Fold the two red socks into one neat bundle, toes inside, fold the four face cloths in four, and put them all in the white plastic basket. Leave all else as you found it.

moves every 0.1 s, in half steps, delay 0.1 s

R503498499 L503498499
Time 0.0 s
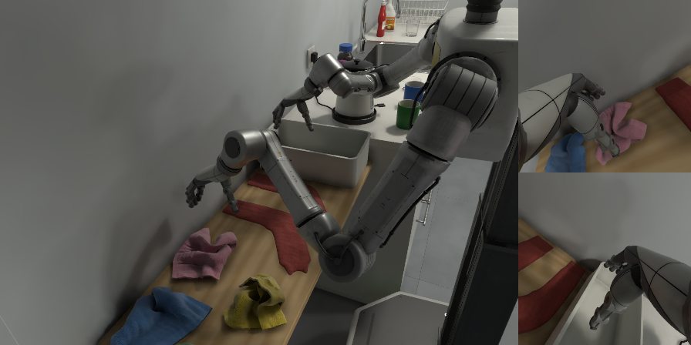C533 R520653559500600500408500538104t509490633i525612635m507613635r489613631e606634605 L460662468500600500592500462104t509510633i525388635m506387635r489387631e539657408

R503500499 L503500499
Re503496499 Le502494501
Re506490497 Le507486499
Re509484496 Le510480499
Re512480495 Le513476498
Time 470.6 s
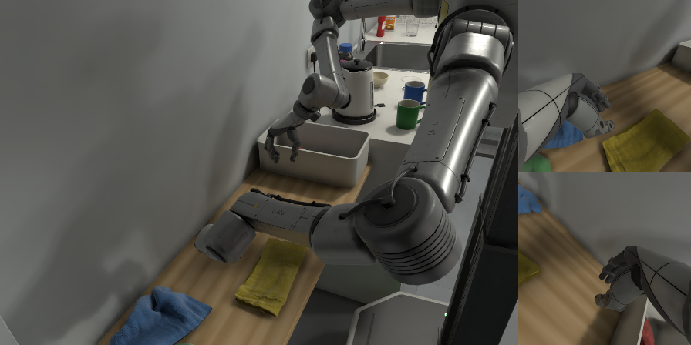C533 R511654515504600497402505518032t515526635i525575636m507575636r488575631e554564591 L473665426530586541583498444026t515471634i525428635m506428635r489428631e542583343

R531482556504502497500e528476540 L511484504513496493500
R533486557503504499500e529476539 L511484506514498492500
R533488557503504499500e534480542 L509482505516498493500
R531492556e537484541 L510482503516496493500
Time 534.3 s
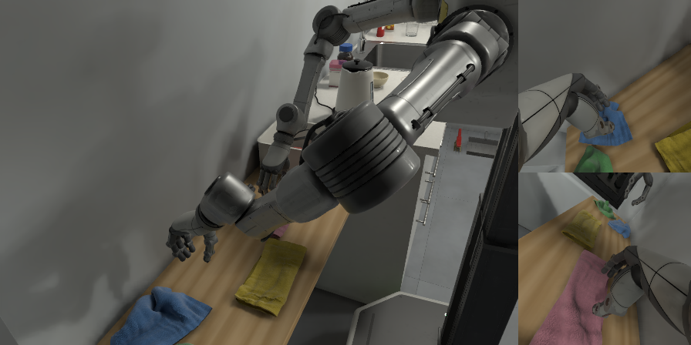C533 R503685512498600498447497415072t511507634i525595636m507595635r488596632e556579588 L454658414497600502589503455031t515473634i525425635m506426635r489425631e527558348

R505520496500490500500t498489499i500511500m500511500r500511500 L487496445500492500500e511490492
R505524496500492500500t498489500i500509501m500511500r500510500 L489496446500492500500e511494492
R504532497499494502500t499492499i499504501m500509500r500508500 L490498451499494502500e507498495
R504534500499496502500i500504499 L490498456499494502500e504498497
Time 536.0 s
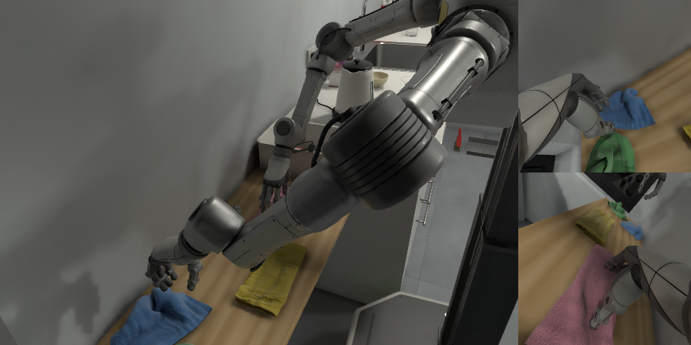C533 R504696511498600498455497411104t509490633i525611635m507613635r488613632e558590584 L449658396497600501593503462031t515473634i525425635m506426635r489425631e531555345

R504506500
R503508499
R502506501
R504508500
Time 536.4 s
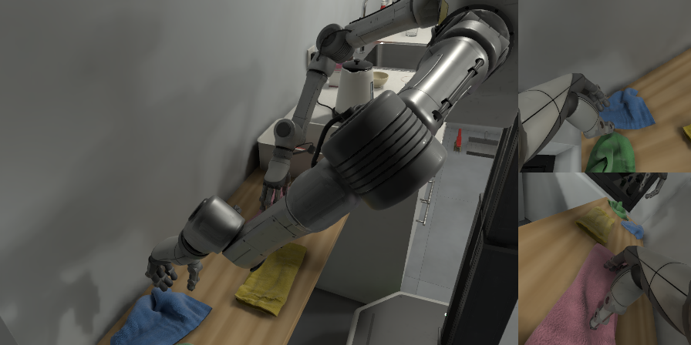C533 R504698511499600498455497411104t509490633i525611635m507613635r488613632e559592584 L449658396497600501593503462031t515473634i525425635m506426635r489425631e531555345

R504508500
hold
hold
Ri500502499
hold
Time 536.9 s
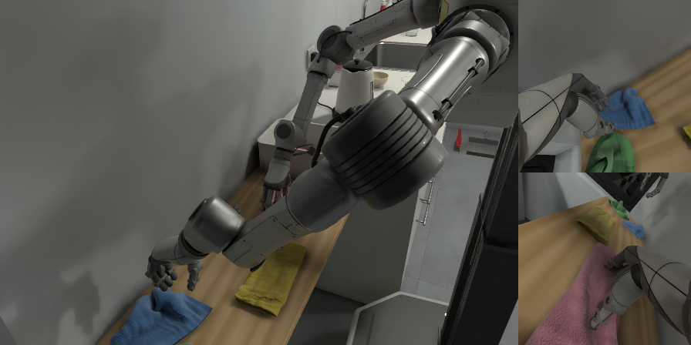C533 R504699511498600498455497411104t509490633i524610635m507613635r488613632e559593583 L449658396497600501593503462031t515473634i525425635m506426635r489425631e531555345

Ri501503499
hold
Ri501505498
R502502501
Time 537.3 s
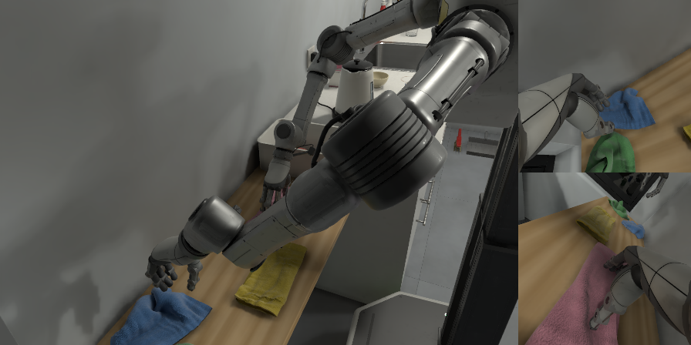C533 R504699511498600498455497411104t509489633i525611635m507613635r488613632e559593583 L449658396497600501593503462031t515473634i525425635m506426635r489425631e531555345

R502504501m499499500
Ri500505498
Rt500503501i500502499m500498500r500499500
R504504502t500506502i500501500r500496500
Rt500513503i500497501m500497501r500494500
R504504502497500501500t501524504i500491502m500494501
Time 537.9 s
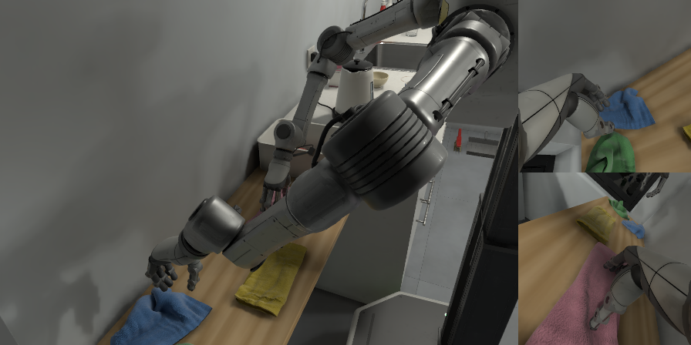C533 R504699511498600498455497411104t509490633i525610635m506612635r488609632e559593583 L449658396497600501593503462031t515473634i525425635m506426635r489425631e531555345

Rt501537503i499483503m500489501
Rt501538501i499482503m500489500
Rt501533499i499486502m500492500r500498500
R503506499t500524496i500489500m500494500r500496500
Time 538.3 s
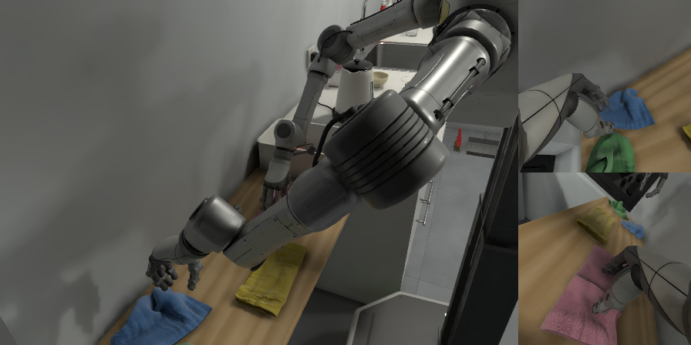C533 R504698511498600498455497411061t513520637i524594639m506600636r488607632e559592583 L449658396497600501593503462031t515473634i525425635m506426635r489425631e531555345

R503504499t500520494i500487498m500490499r500495500
Rt501518492i500480494m500480498r500493500
Rt499507496i500488497m500485498r500493500
R505502503499500502500t497494501i500497498m500495500
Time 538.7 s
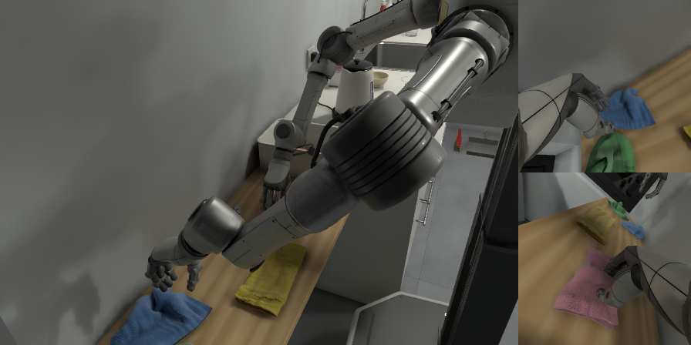C533 R504699511498600497455496411023t517541630i524577635m506583634r488599632e559594584 L449658396497600501593503462031t515473634i525425635m506426635r489425631e531555345

Rt497486503m500498501r500488500
R504500502t496479503i501507500m500502501r500489500
R502500501497500501500t497485503i501503501m500498501r500487500
Rt497484502i501506501m500502501r500496500
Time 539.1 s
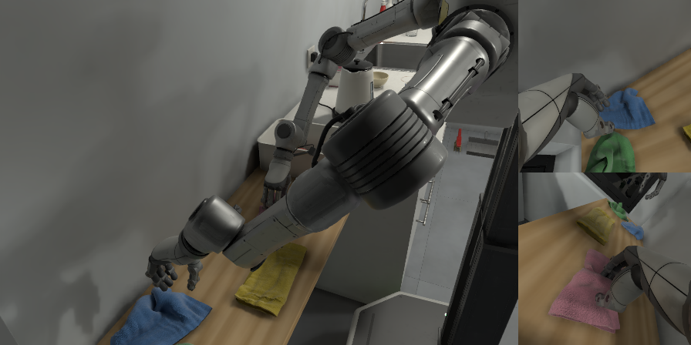C533 R504698510498600496455495411043t514523633i525582635m506583635r488586632e560594584 L449658396497600501593503462031t515473634i525425635m506426635r489425631e531555345

R503502504t498489501m500500501r500498500
Rt498486500i500507500m500505500r500504500
Rt499491500i500503500m500501500r500500499
Rt499492500i500503500m500503500r500501500
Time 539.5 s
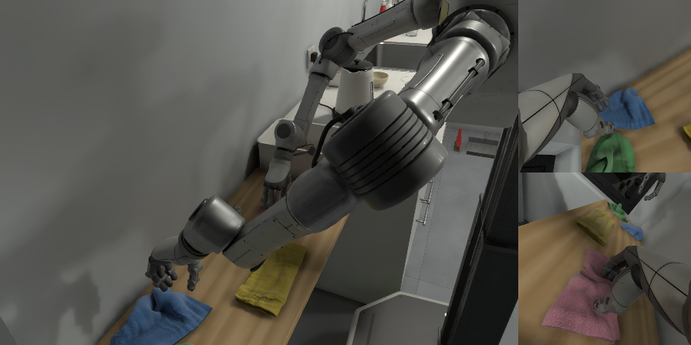C533 R504698510498600495455495411057t513514634i525587636m507586636r488586632e561594584 L449658396497600501593503462031t515473634i525425635m506426635r489425631e531555345

Rt500499500i500499500m500498500r500498500
R503504504t500505500i500498500r500497500
Rt501518498i499491499m500495499r500495500
R504504502497502501500t502530495i499485498m500492498
Rt503536491i499481496m500489497r500496500
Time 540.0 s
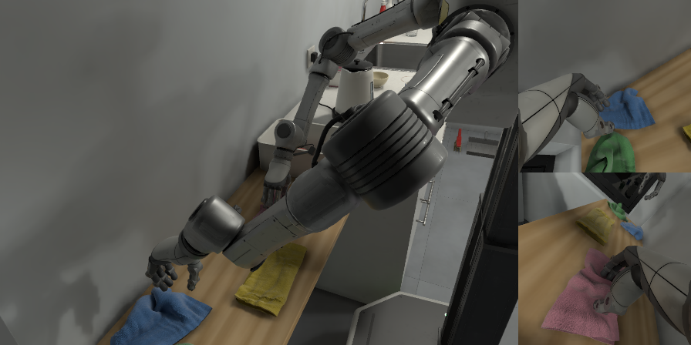C533 R504699511498600495455495411037t515527633i524579635m507581635r488582631e561595584 L449658396497600501593503462031t515473634i525425635m506426635r489425631e531555345

Rt502528491i499483496m500488498r500494500
R501502503499500502500t500516494i499487497m500489498r500492500
Rt499510497m500491499r500492500
R503502504t500511497i500489498m500491499r500493500
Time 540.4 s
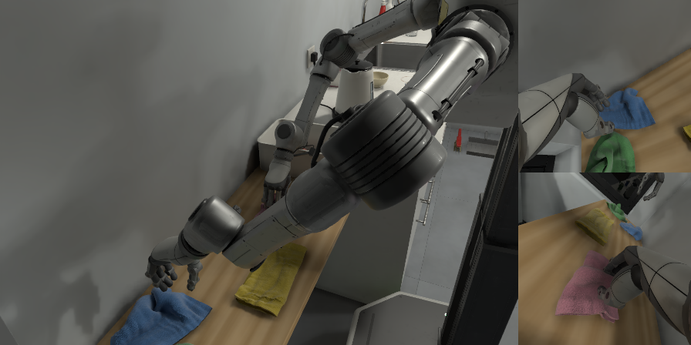C533 R504699510497600494455493411014t518542630i524570634m507573634r488575632e562596585 L449658396497600501593503462031t515473634i525425635m506426635r489425631e531555345

R503504504t500511497r500494500
Rt500515495i499487497m500491498r500494499
Rt500515495m500490498r500494499
R503506504499500502500t501517494i499486496
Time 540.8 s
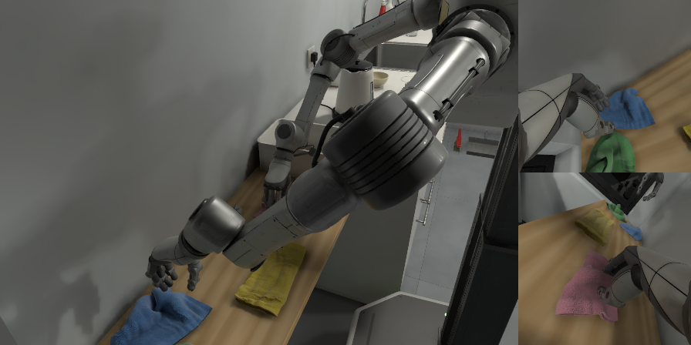C533 R504699510497600494455493411012t517542631i524569634m507571635r488570632e562596585 L449658396497600501593503462031t515473634i525425635m506426635r489425631e531555345

Rt501520492i499484495m499489497
R504506505t501521491i499483494m499489496r500495499
Rt501521491
R503504504t502521491m500488496
R503504504498500499500t502521490r501495499
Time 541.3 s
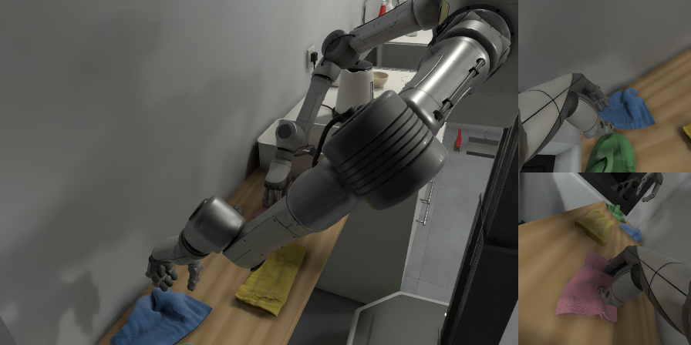C533 R504699510496600493455492411011t518542631i525569635m506570635r488569632e563597585 L449658396497600501593503462031t515473634i525425635m506426635r489425631e531555345

R503506504t502521490
Rt502522491i498483494
Rt502521491r500493497
Rt502522491
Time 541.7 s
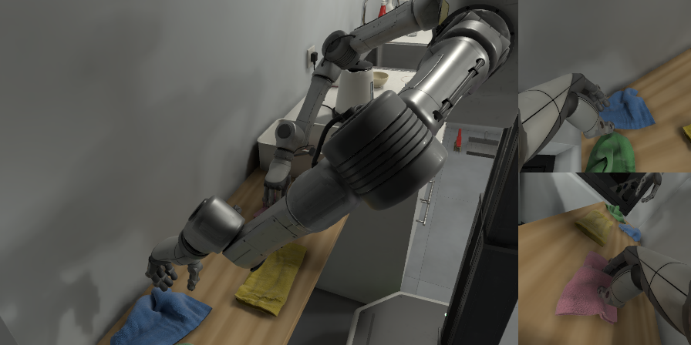C533 R504699510496600492455491411011t518543631i525569635m506570635r489568632e563597585 L449658396497600501593503462031t515473634i525425635m506426635r489425631e531555345

R504504502t502522490i498482494
Rt502522490
Rt502522490
Rt502522490m500488496r500495498
Rt502522490
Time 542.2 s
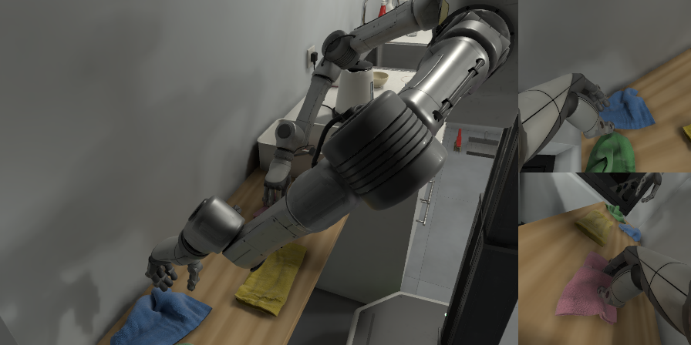C533 R504699510496600492455492411010t517542631i524568635m507569635r488567631e563597585 L449658396497600501593503462031t515473634i525425635m506426635r489425631e531555345

Rt502522490
Rt502523490
Rt502523490i498482494
R503504504t502521491i498483494
R503496504t501518493i499484495m500490497r501496499
R503486504502500501500t501516494i499486495
R504472502t501515495i499486496
R504458502503500499500t501515495i499487496
R503448499t501515495i499488496
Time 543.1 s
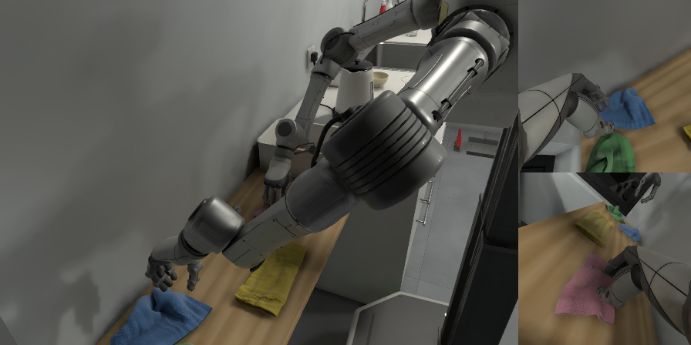C533 R504695511496600493454492411011t517541632i524567635m507568636r489566632e561591587 L449658396497600501593503462031t515473634i525425635m506426635r489425631e531555345

R503444499503500499500t501515495
R504442500504500497500t501515495
R504442502t501515495m499492497
R503442504504502497500t501515495
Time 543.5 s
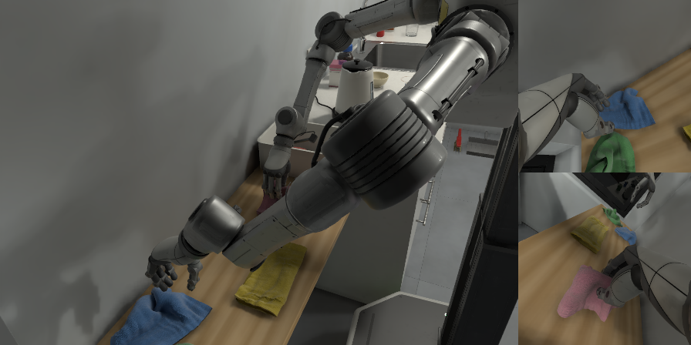C533 R505684511497600496454495411011t517540633i525567635m507568636r489566631e556578589 L449658396497600501593503462031t515473634i525425635m506426635r489425631e531555345

R506442506504504497500t501515495
R506442506504506497500t501515495i499490497
R508444507504508497500t501515495
R508444511504508497500t501515495
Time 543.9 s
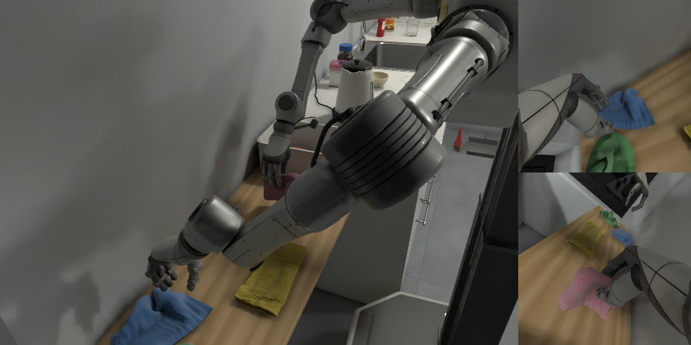C533 R505672512499600499451498413012t517539633i525567635m506568636r489566631e553563589 L449658396497600501593503462031t515473634i525425635m506426635r489425631e531555345

R508444511503510499500t501515495
R510446515501512498500t501515495
R511446517501514498500t501516495
R514446521504516497500t501516494
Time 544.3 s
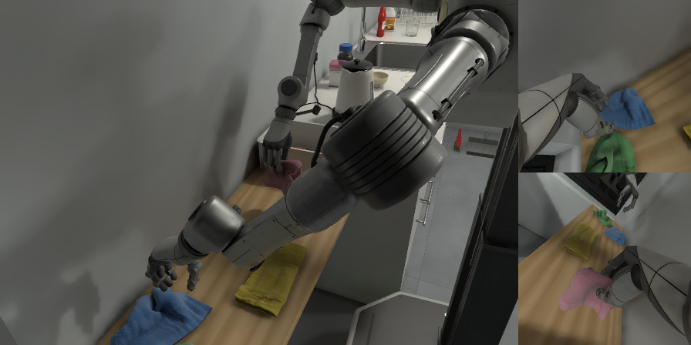C533 R507661514500600501444500417012t517539633i525566635m506567636r489566631e553550591 L449658396497600501593503462031t515473634i525425635m506426635r489425631e531555345

R516444525504518497500t501516494
R518444530501520498500t501516494m500492497
R520446534501522498500t501516494
R522452535501524498500t501516494e516438504
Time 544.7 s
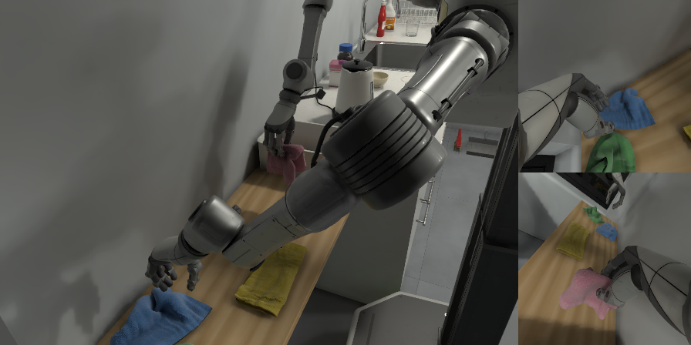C533 R509649520501600502433502426012t517539633i525566635m506567636r489566631e556536593 L449658396497600502593503462031t515473634i525425635m506426635r489425631e531555345

R522458535504524497500t501516494e515440501
R520466534504524497500t501516494e515452501
R520474534502522496500t501516494e516462504
R519482536502522496500t501517494e515470506
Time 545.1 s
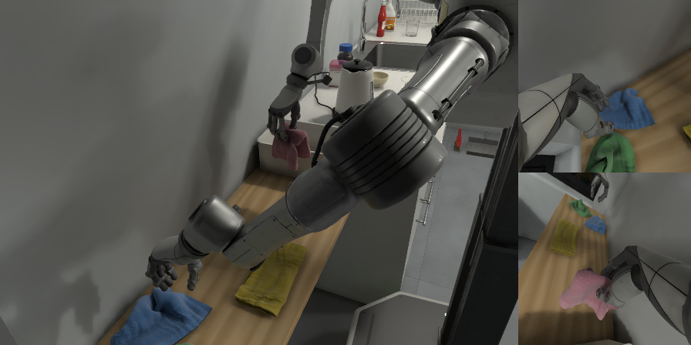C533 R514641527503600503421505438012t517538633i525566635m506567636r489565631e560525595 L449658396497600501593503462031t515473634i525425635m506426635r489425631e531555345

R519486536502522496500t501517494e513476505
R521490537504524497500t501517494e514480508
R521490537504524497500t501517494i498490497e519486515
R523490538502522496500t501517494e523492520
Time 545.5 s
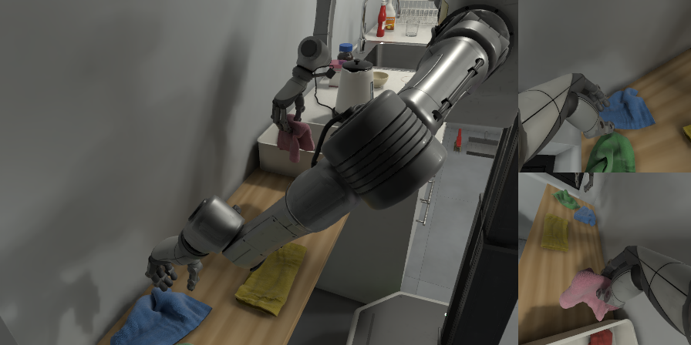C533 R517639534506600504412507452012t517538633i525565635m506567636r489565631e564521598 L449658396497600501593503462031t515473634i525425635m506426635r489425631e531555345

R524492539502522496500t501517494e526496523
R524492539502524496500t501517494e526500523
R524494539502524496500t501517494e528504527
R522494539502524496500t501517494e530506528
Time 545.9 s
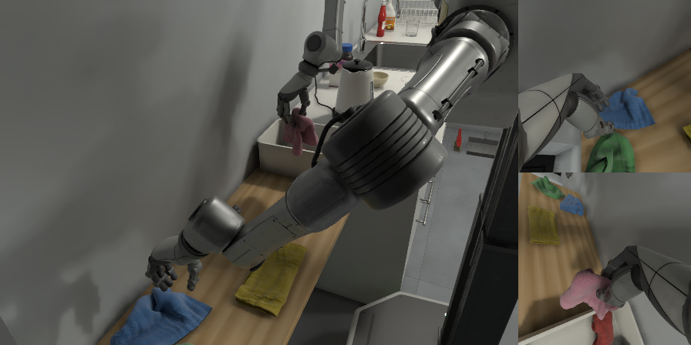C533 R522637542509600503406510467012t516538633i524565635m506566635r489565631e571521604 L449658396497600501593503462031t515473634i525425635m506426635r489425631e531555345

R524496540502524496500t501518494e532508529
R524496539502524496500t501518494e534512530
R525496537502522496500t501518494e536514531
R525498537500522496500t502518494e536518529
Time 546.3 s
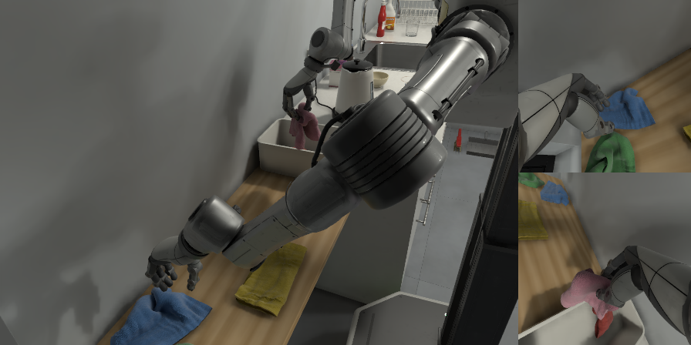C533 R526636550513599502402513484012t516537634i524564635m506566635r489565631e579523610 L449658396497600501593503462031t515473634i525425635m506426635r489425631e531555345

R525502537500524496500t502518494m500492498e536522529
R529504539502526496500t502518494e538526530
R531508540501526498500t502518494e539532528
R532512541499526497500t502519494i499490497m499492497e540532527
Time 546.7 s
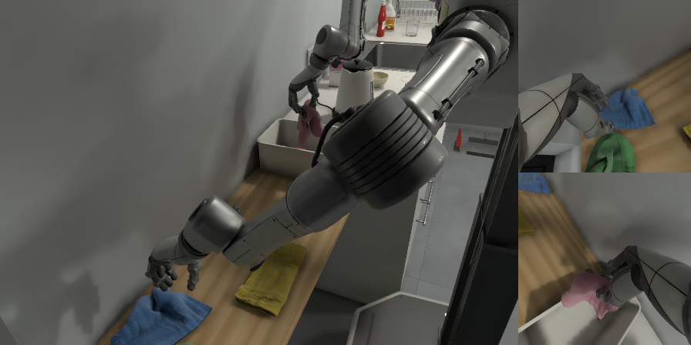C533 R532637557516599500401516501012t516537634i524564635m507565636r489565631e588529617 L449658396497600501593503462031t515473634i525425635m506426635r489425631e531555345

R532514541500526496500t502519494e536526522
R533516536500526496500t502519493
R533518532499526497500t502520493e528526515
R532520529499522497500t502520493e532534517
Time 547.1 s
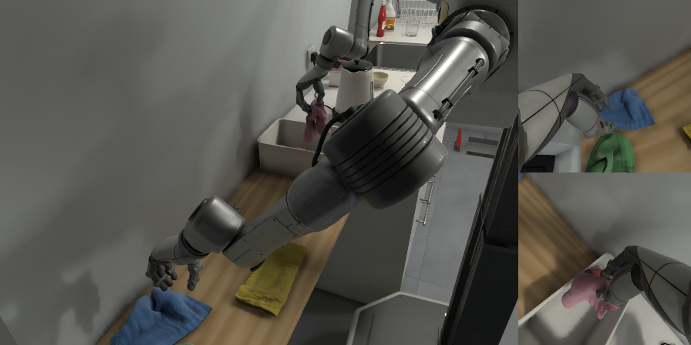C533 R538640565518598496404519519011t516537634i525564635m506565636r489565631e596534622 L449658396497600501593503462031t515473634i525425635m506426635r489425631e531555345

R533522523500520496500t502520493m500492497e527532517
R533524516500516496500t502520493e512528507
R530526507499514497500t502520493e506522506
R530528503499512497500t502520493e503524504
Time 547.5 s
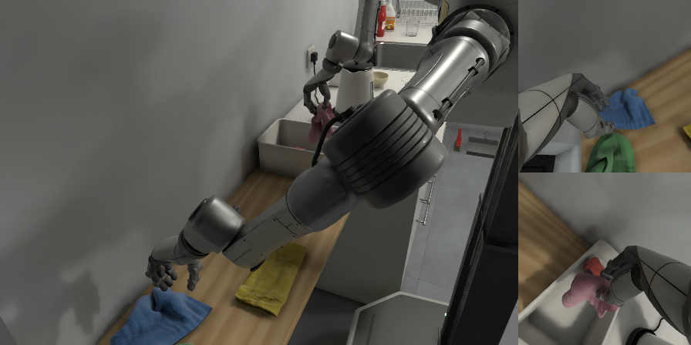C533 R544645569520598494407521531011t516537634i525563635m507565636r489565631e600539624 L449658396497600501593503462031t515473634i525425635m506426635r489425631e531555345

R534532500499512497500t502520493e501528503
R538538498499510497500t502520493
R540542494499508497500t502520493
R538542493499506497500t502520493
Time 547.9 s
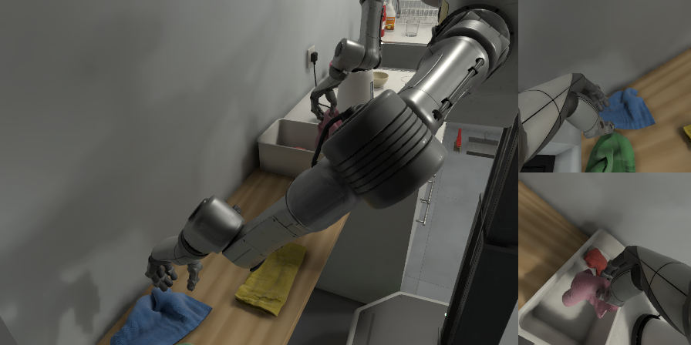C533 R551653569521597491411523539011t516537634i525563635m507565636r489565631e602547625 L449658396497600501593503462031t515473634i525425635m506426635r489425631e531555345

R534538491500506500500t502520493
R527532492500504500500t502520493
R522524494t502520493
Rt502520493
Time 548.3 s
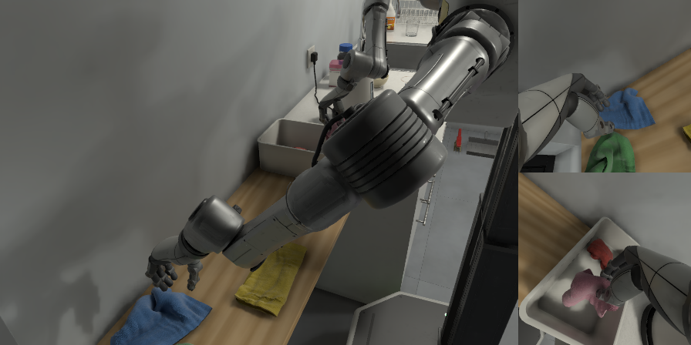C533 R557660567522597490412524541011t516537634i525563635m507565636r489565631e603554625 L449658396497600501593503462031t515473634i525425635m506426635r489425631e531555345

R505502498498502499500t502520493
R502498501t502520493
Rt502520493
Rt502520493
